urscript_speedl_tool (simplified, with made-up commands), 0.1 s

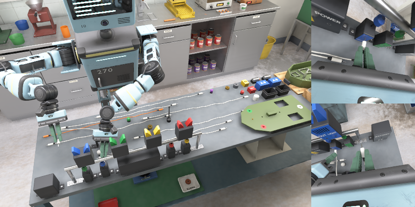R -452 758 578, 17 79 -59, -96 -1 -29, 10. L -276 894 580, -11 73 -68, -89 -38 -26, 5. Base. Camera 952, -2 69 72, 100 3 0

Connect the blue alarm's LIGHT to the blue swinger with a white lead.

right: speedl(in_tool([0.000, 0.000, 0.000, 0.00, 0.00, 0.00]), a=5)
right: rq_move(255)
left: speedl(in_tool([0.016, -0.004, 0.013, 0.00, 0.00, 0.00]), a=5)
left: rq_move(255)
set_base([0.000, 0.000, 0.00])
